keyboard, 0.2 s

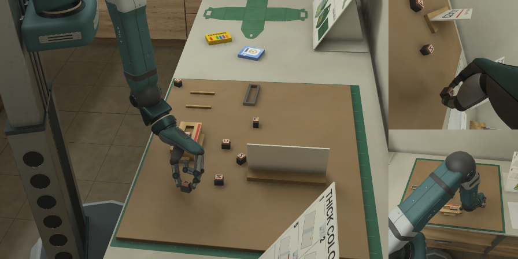R -70 882 976, -10 84 -53, 95 -8 -31, 11, tips 15 28 124, 15 63 126, 6 44 69. Base. Camera 960, -4 59 80, 100 6 0

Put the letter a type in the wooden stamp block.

> d1 r11 w41 k2 q2 l3 x11 thumb 1 3 -1 index 0 -3 -1 middle 0 0 -2
